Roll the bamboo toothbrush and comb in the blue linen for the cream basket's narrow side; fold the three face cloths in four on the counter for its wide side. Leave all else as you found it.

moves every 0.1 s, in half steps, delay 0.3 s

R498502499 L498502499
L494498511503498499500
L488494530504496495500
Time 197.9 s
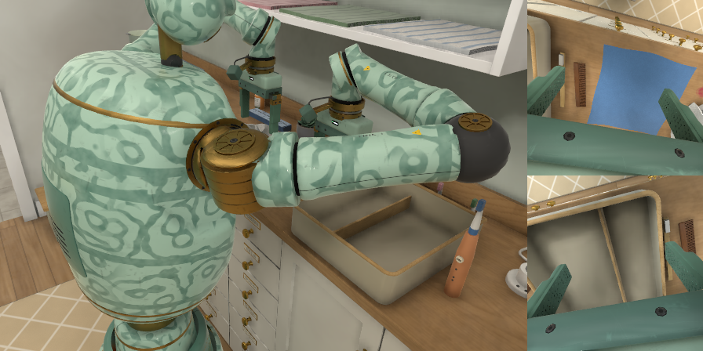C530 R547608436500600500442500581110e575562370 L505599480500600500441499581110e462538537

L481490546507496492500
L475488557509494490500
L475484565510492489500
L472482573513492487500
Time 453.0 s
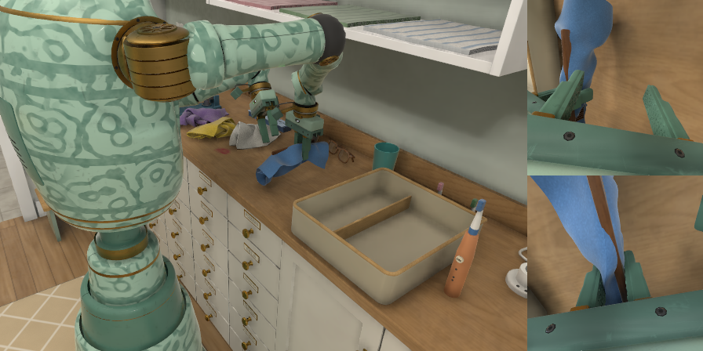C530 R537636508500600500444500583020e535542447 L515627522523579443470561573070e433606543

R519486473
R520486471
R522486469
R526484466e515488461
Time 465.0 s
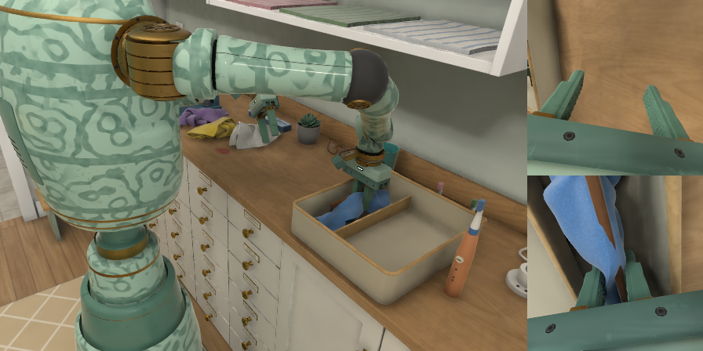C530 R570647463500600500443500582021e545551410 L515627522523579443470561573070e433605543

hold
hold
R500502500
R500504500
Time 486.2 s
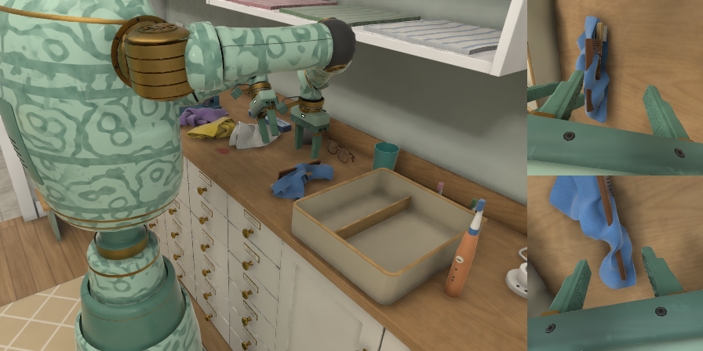C530 R540632506500600500443500582060e538544442 L514627522524580444470561574069e433606543

R518506510 L497504482513492498496
R518508508501500498504 L496504480515492499500
R520508511503500497500 L497504476518490497495
R522510511503498497505 L498506474518488497500
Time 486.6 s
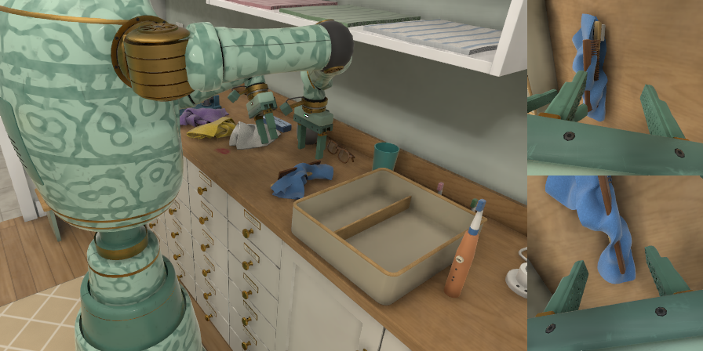C530 R543633508501600500443500582067e537546444 L514628519528584454466554577060e430608541

R524512512 L498508472520488498495
R525514512501500496504 L500508473522486497500
R525516514 L504508470524486497495
R525516514503498497500 L506506468524486497500
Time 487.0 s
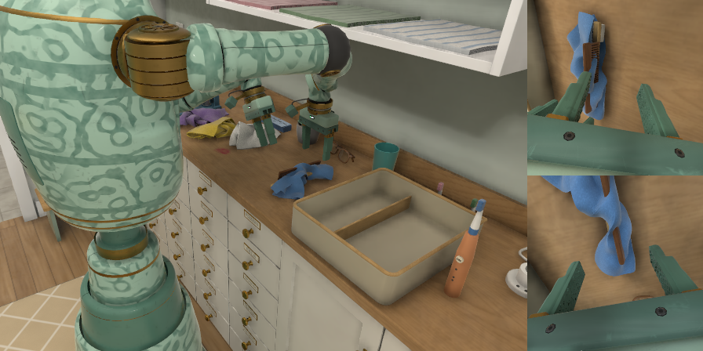C530 R547634510502600502442500581076e536547445 L513629514532588466461545580050e429610538

R527518513503498497500 L510506470524486497495e517504466
R527520513504500495500 L511508466522488497500
R524522512 L514508464520490498494
R518524508501500496500 L517510461517492499500
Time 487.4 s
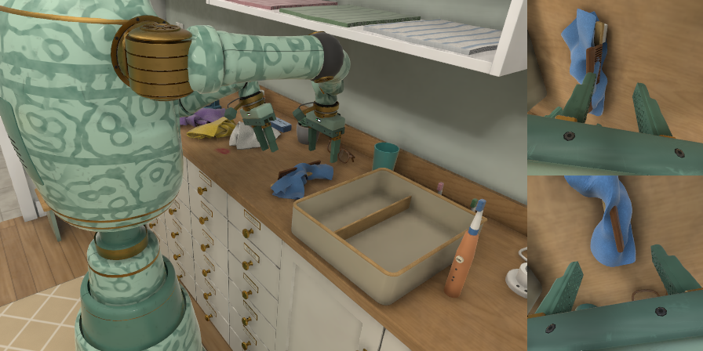C530 R553637513504600503442500581080e534551448 L514630508537592486453531583040e431611534

R509524505501500496500 L516512463517492499497
R504524501 L515512467517492499495
R500524500 L513512473513494500497
R499524502 L509514480511496499500
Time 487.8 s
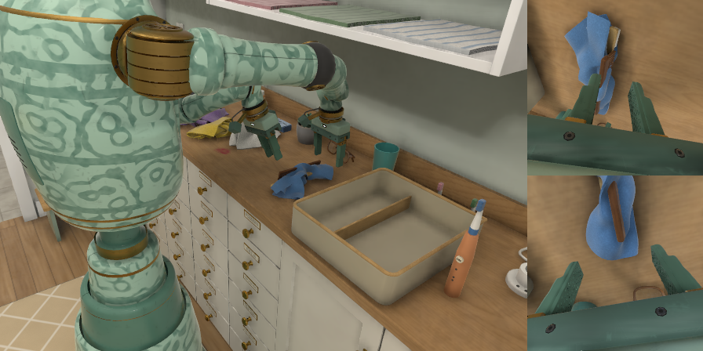C530 R558642515507600504442501581080e531557452 L518631500539592502447520583031e435611526

R499522502 L506514489509496499500
R500520500 L504516495507496498500
R502518501 L503520497
R500518500 L503522497
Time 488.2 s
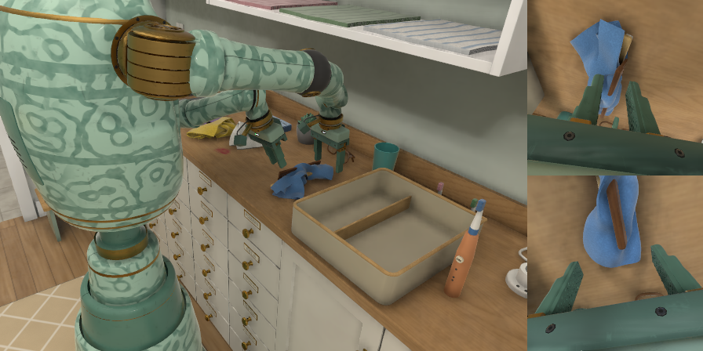C530 R558647515507600504442501581080e529560453 L520634495539591513443512582028e439610520

L501514498
hold
R500502500
hold
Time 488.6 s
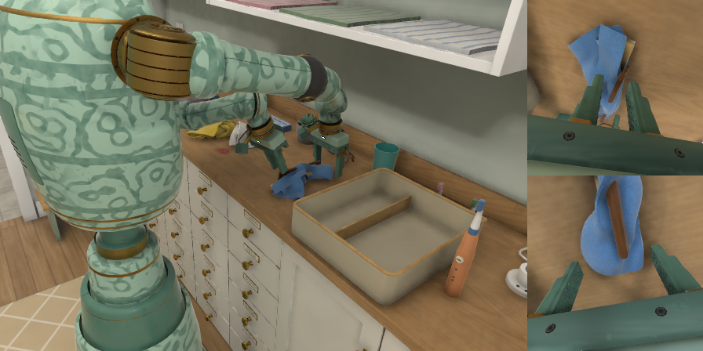C530 R558651515507600504442501581080e528564454 L521638494539591516442511581028e439610519

hold
R499506502
R497510501
R498512499
R499512497
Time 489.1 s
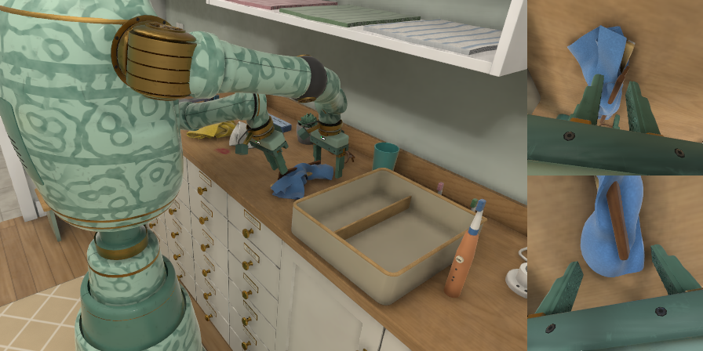C530 R558651515508600504442501581080e528564454 L521638494539591516442511581028e439610519

R499514497 L500502500
R498512499
R500510500
R500506500
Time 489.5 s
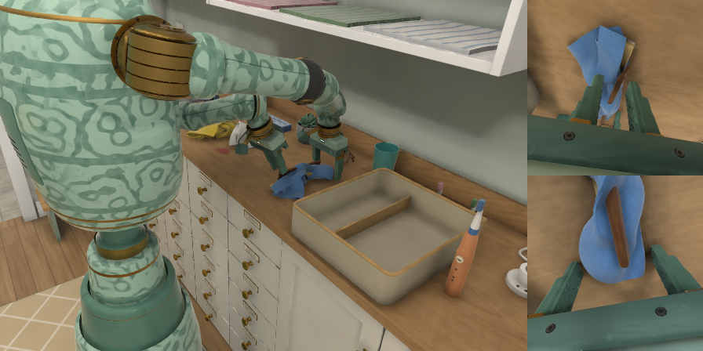C530 R557653515508600504442501581080e527566454 L521638494539591516442511581028e439610519

R500502500
hold
hold
hold
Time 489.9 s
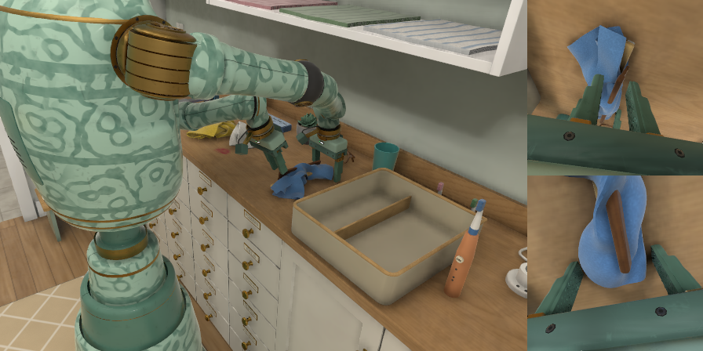C530 R557654515507600505442501581080e527566454 L521638494539591516442511581028e439610519

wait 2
L500504500502500501497
L500506500505500504500
L499510502508500507500
L499512502512500508500
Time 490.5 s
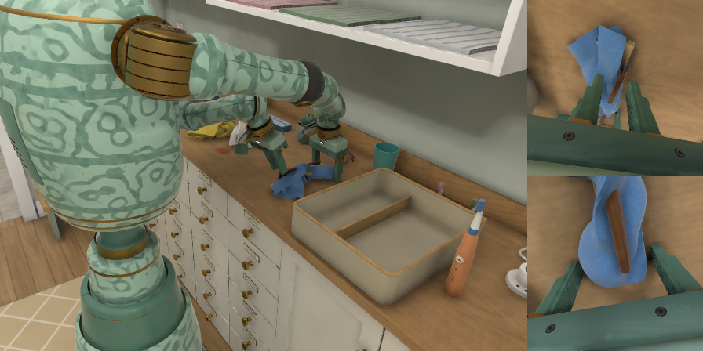C530 R557654515508600504442501581080e527566454 L521638494539591516442510581025e439610519

L499512502512500508500
L499512502510500507496
L499514502507500504500
L499514502
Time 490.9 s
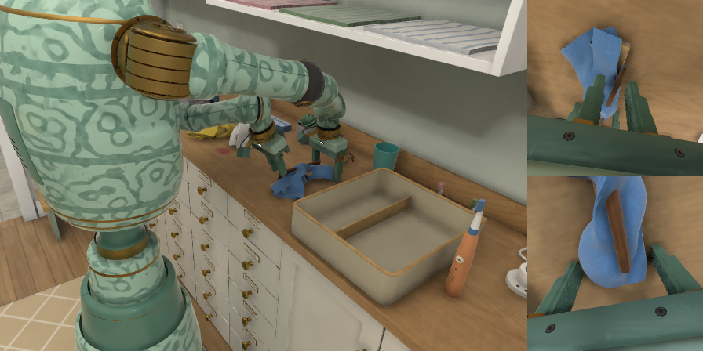C530 R557654515508600504442501581080e527566454 L521640495534591523442501581025e442609516

L500514500
L500514500
L499512502
L499508502
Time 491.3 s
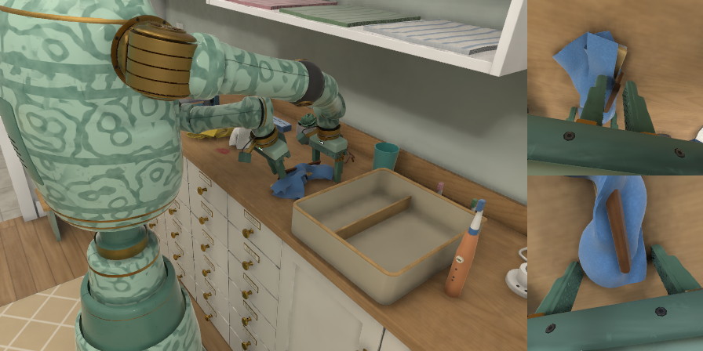C530 R557654515508600504442501581080e527566454 L521642495532591526442497581021e442609515

hold
hold
L501502498500500500494
hold
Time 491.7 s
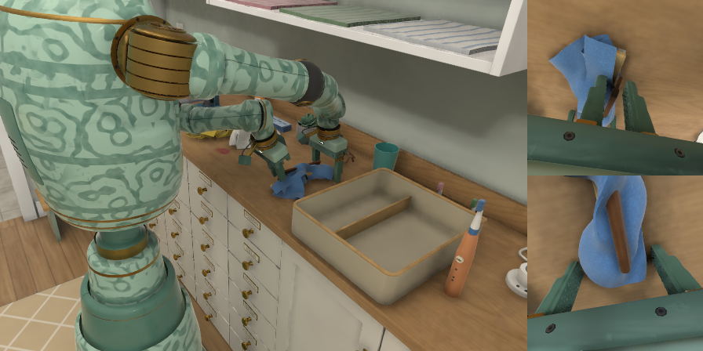C530 R557654515508600504442501581080e527566454 L521644495532591526442497581021e442609516

L500502500500500500494
L500502500
L500502500500500500496
hold
R501502503 L500502500500500500497
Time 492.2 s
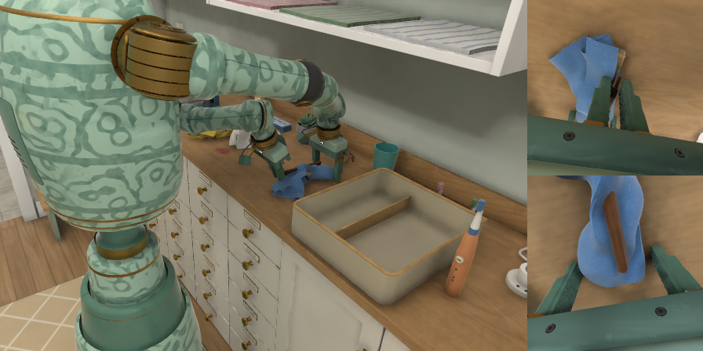C530 R557654515508600504442501581080e527566454 L521644495532591526442497581012e442609516

hold
hold
R499502502500500500494
hold
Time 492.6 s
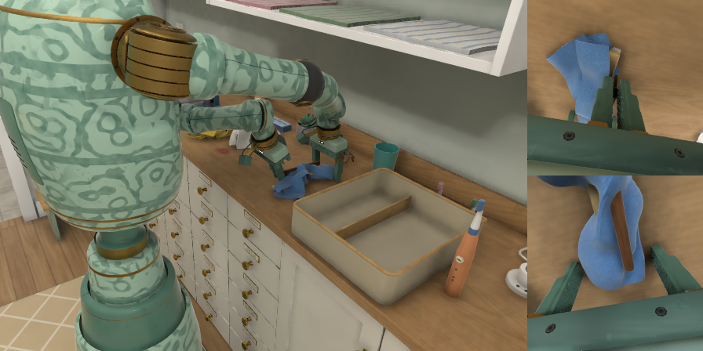C530 R557654515508600504442501581080e527566455 L521644495532591526442497581007e442609516

hold
R499502502500500500494
hold
R499502502502500501494
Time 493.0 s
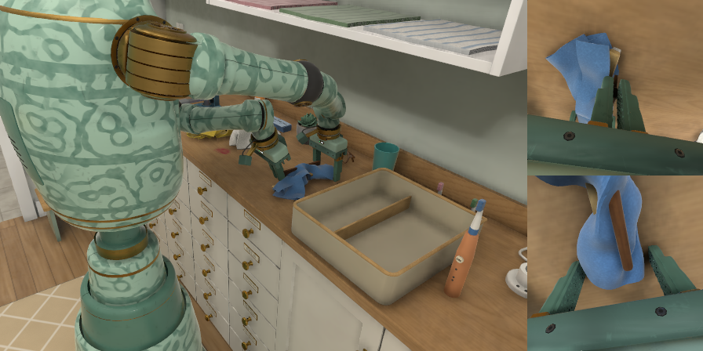C530 R557654515507600504442501581074e526566455 L521644495532591526442497581007e442609516

hold
hold
R502502501500500500494
hold
